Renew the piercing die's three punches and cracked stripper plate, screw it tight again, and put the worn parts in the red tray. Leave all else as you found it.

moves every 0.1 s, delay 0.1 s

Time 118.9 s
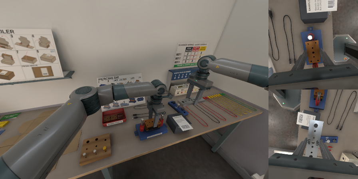C530 R598596375500600500471500596054e644537303 L530624353500600500530500405056e450555323

hold
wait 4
L498497498
hold
hold
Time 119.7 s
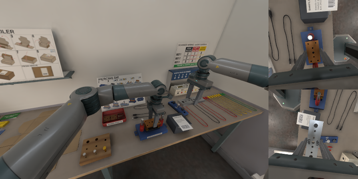C530 R598596375500600500471500596054e644537303 L530624353500600500530500405056e449555323

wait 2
L499498498
L499500498
L499502498
L499504498
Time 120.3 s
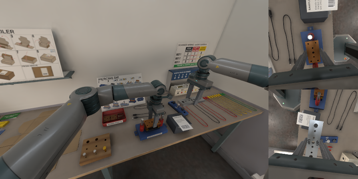C530 R598596375500600500471500596054e644537303 L530624353500600500530500405056e449555323

L499505498
L499505498
L499505498
L499505498501500500500
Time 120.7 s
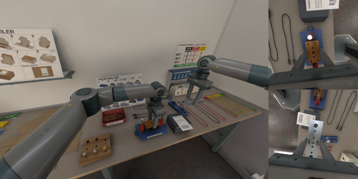C530 R598596375500600500471500596054e644537303 L530627353500600500530500405056e449557323

L499505498
hold
hold
hold
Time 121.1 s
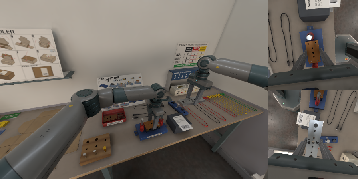C530 R598596375500600500471500596054e644537303 L530629353500600501530501404056e449558323

L499500498500500500512
hold
hold
L499499499
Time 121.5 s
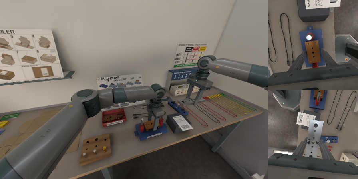C530 R598596375500600500471500596054e644537303 L530629353500600500530500404068e449558323

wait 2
L499497498
L498485498
L496470497
L490454493
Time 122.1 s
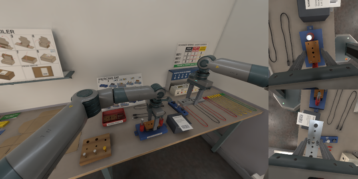C530 R598596375500600500471500596054e644537303 L530627353500600501530501404068e449556323

R497495498 L481445488e483469500
R487496494 L468447481e467467499
R472497490 L455455475500500500464
R455499485 L445470469
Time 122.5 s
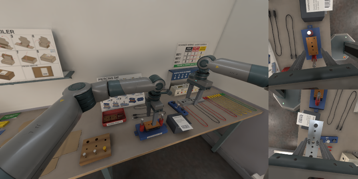C530 R597596375500600500471500596054e643537304 L523612350500600501530501405066e439546323

R443500481500499500500 L439482466
R436501479 L436492465
R434501478e478487524 L435497464
R434502477e474484526 L435501464
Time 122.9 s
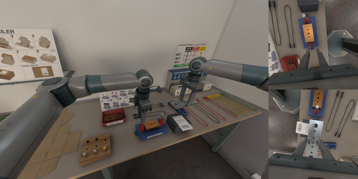C530 R580598369500600500471500596054e639534310 L505606340500600502530502405032e419544321

R433502477e471484528 L435504463
R433502476e467485530 L435507463
R433502476e463484531 L436510464
R433502477e459483532 L436513464498501500500
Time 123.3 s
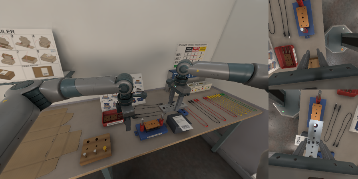C530 R559600363500600500471500596054e629529319 L485607329500600502530502405032e398546315

R433502477e455484532 L438515465
R437503479e454486531 L443520468
R444504481e456490528 L452524473499500501500
R459508486e467495521 L467527480
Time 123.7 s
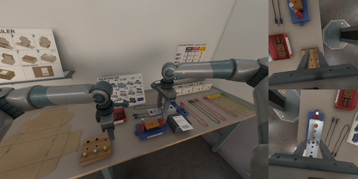C530 R538602356500600500471500596054e616524329 L466612319501600501529501404032e380550305

R475511491e478501515 L481526487
R489509495e489503508 L492519493
Re494503505 L497511496
hold
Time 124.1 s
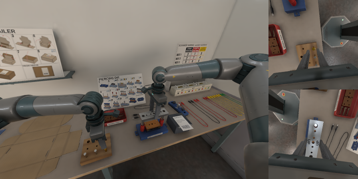C530 R530607353500600500470500596054e611525332 L460620315500600500529500404032e376555302

hold
hold
hold
hold
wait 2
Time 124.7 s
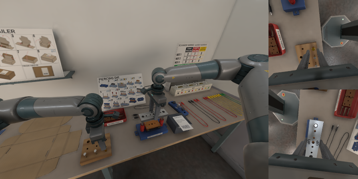C530 R530607353500600500471500596054e611525332 L460621315500600500529500404032e376555302

L500499499
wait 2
R499496499
R499499499
R499501499
R499503499
R499503499
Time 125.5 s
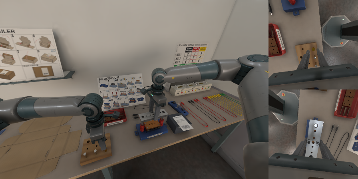C530 R530608353500600500471500596054e611526332 L460621315500600500529500404032e376555302

R499503499
R499503498
R499503498
R499503498
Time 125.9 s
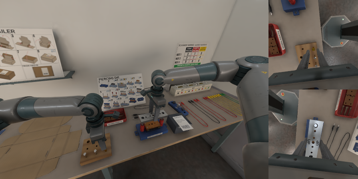C530 R530611354500600500471500596054e611527333 L460621315500600500529500404032e376555302

R499503499
R499503499
R499503499
R499503498
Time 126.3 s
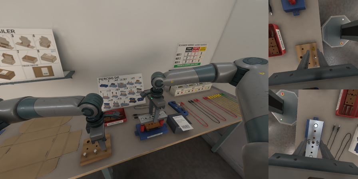C530 R530613354500600500471500596054e611529334 L460621315500600500529500404032e376555302

R500503498
R500503498e496501502
R500503498e496501502
R499503499e495502503
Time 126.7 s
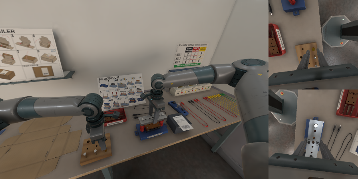C530 R530616353500600500471500596054e610529334 L460621315500600500529500404032e376555302

R499502499e495503503
R499503499e496504503
R500503498e497503502
R500503498e497503502
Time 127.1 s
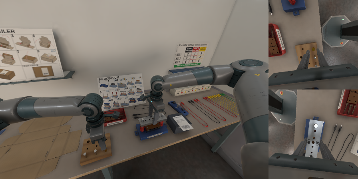C530 R530618354500600500471500596054e610531335 L460621315500600500529500404032e376555302

R500503498e497503502
R499502498e498503502
R499500498e497502502
Re497501502
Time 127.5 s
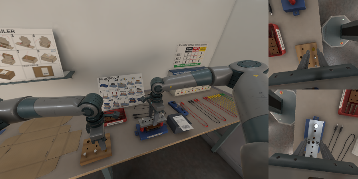C530 R530620353500600500471500596054e610531335 L460621315500600500529500404032e376555302

hold
hold
hold
R499495499
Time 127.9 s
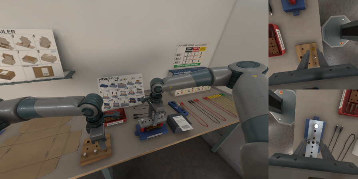C530 R530621353500600500471500596054e610532335 L460621315500600500529500404032e376556302

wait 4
R500500499500500500514 L501510498
L502520498
L502525498
R500499499 L501522499
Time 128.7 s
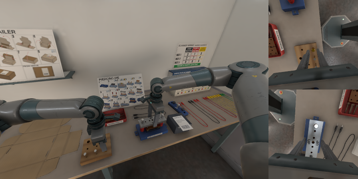C530 R530621354500600500471500596068e610532336 L460626315500600500529500404032e377559303

R501487500 L500514499
R504473501 L500507499500500500468
R512462508501504500500
R522459515501509500500
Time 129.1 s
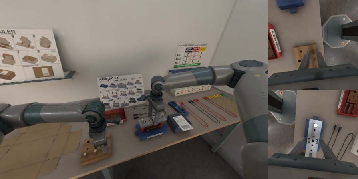C530 R531615355500600500471500596068e612530334 L461630315500600500529500404015e377562303

R534467525500519500500e520490483 L500500499
R541478531500528500508
R547489535500533500500
R551495538500534499500
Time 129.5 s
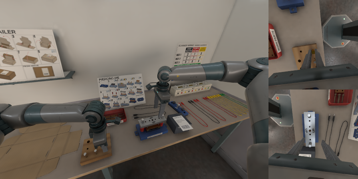C530 R543606364500600500497500600076e619528328 L461630316500600500529500404015e377562303

R553498540500533499500
R554499540500533499500e516507489
R554501540501533499500e513506491
R554503540501533499500e510506493
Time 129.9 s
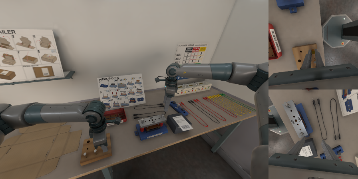C530 R560606377500600499533501594076e625530324 L461630316500600500529500404015e377562303

R553506541501533500500e507507496
R554509540501532500500
R553511540501532499500
R553513540501532499500
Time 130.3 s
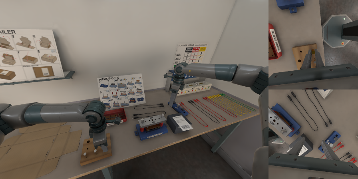C530 R577609390499600499564501577076e628533322 L460630316500600500529500404015e377562303

R552515540501532499500
R550516538501531499500
R542519532501527499500
R532522524501520499500
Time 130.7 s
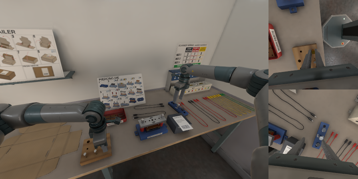C530 R593614403499600499586501550076e626537325 L460630315500600500529500404015e377562303

R519524515501512499500
R510523508
R504516504
R501508501
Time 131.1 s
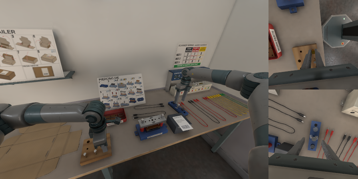C530 R598622407500600499591500541076e625541327 L460630315500600500529500404015e377562303

R499502500501500500500
R499500499
hold
hold
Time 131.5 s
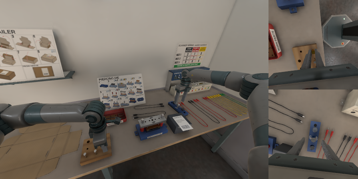C530 R598623407500600500591500541076e625541327 L460630315500600500529500404015e377562303

hold
L499488499
L499476499
L500460499
L503451500
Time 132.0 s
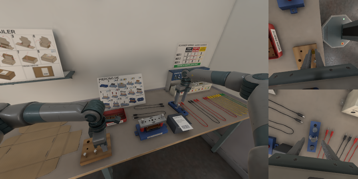C530 R598623407500600500591500541076e625541327 L460626315500600500529500404015e377558303

L515448507
L530451515
L543456522
L551461526
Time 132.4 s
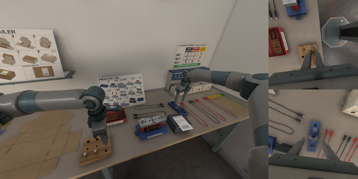C530 R598623407500600500591500541076e625541327 L466610319500600500529500404015e385547308

L555464528
L556467529
L558472530e558479520
Re495497504 L560478531
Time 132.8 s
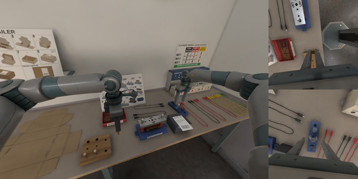C530 R598623407500600500591500541076e625541327 L486598329499600499529499404015e403540316

L561485533
L562492533
L562496534
L563498533502500499500
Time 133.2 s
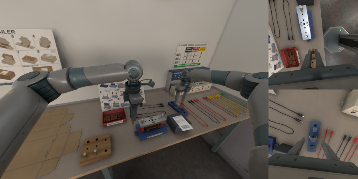C530 R598623407500600500591500541076e624540327 L505594340499600499529499404015e424537321

L562501533
L559504531
L547511525
L534519519e541510500
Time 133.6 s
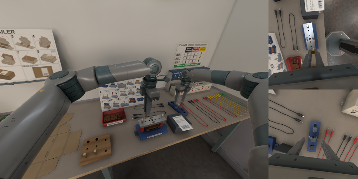C530 R598623407500600500591500541076e624540326 L522595349500600499529499404015e445538322

L520524511
L510524506
L504518502
hold
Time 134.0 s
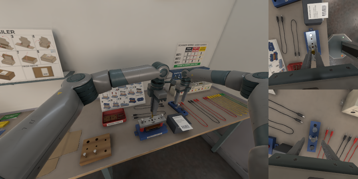C530 R598623407500600500591500541076e624540327 L530602353500600500529500404015e450542322

hold
hold
hold
hold
hold
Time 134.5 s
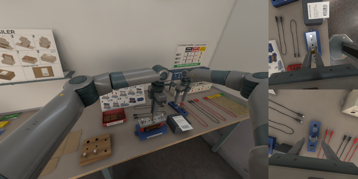C530 R598623407500600500591500541076e624540327 L530604353500600500529500404015e450542322

L499500499
L499502499
L499505499
L499506499
L500507499
L500507499
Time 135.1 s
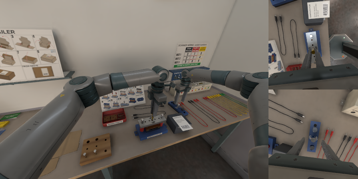C530 R598623407500600500591500541076e624540327 L530605354500600500529500404015e450544323

L500507499
L499506499
L499506498
L499506498
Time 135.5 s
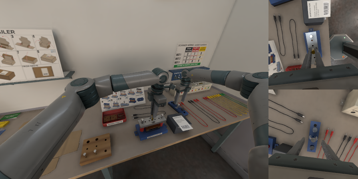C530 R598623407500600500591500541076e624540327 L530608354500600500529500404015e450545323

L499506498
L500507499
L500507499
L500507499
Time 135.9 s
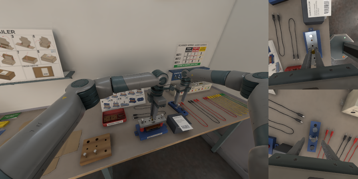C530 R598623407500600500591500541076e624540327 L530610354500600500529500404015e450547323

L500507499
L500507499
L500507499
L500507499
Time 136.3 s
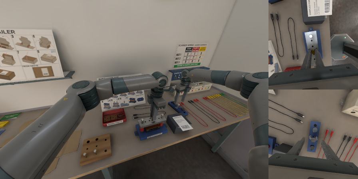C530 R598623407500600500591500541076e624540327 L530613354500600500529500404015e450548323

L500507499
L500507499
L500506499
L500507499
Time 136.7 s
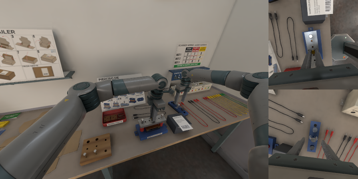C530 R598623407500600500591500541076e624540327 L530615354500600500529500404015e450550323

L500506499
hold
hold
L499499499500500500500
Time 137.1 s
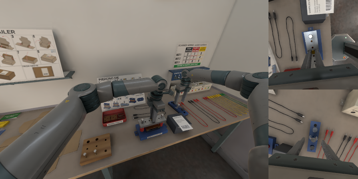C530 R598623407500600500591500541076e624540327 L530617354500600500529500404015e450551323

hold
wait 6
L499499499500500500514
hold
L500500499
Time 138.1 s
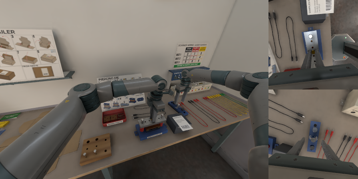C530 R598623407500600500591500541076e624540327 L530617354500600500529500404029e450551323

hold
hold
L498490497
L494476496
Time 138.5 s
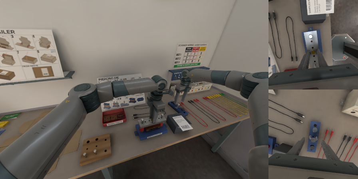C530 R598623407500600500591500541076e624540327 L530617354500600500529500404029e450551323

L482467490
L465467481
L449476473e443487499
L438486468500500500503e433492497
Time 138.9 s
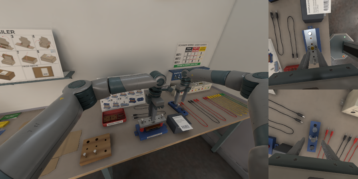C530 R598623407500600500591500541076e624540327 L523608350500600500529500404029e440545323

L434494466
L433497464
L433500464499500500500
L433502464
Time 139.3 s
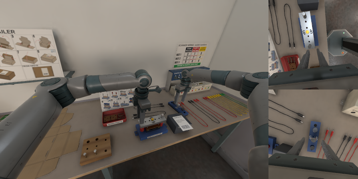C530 R598623407500600500591500541076e624540327 L503606340500600501529501404032e418544321

L433504464
L433507464e434507477
L433509464e434507473
L433511464e435507469
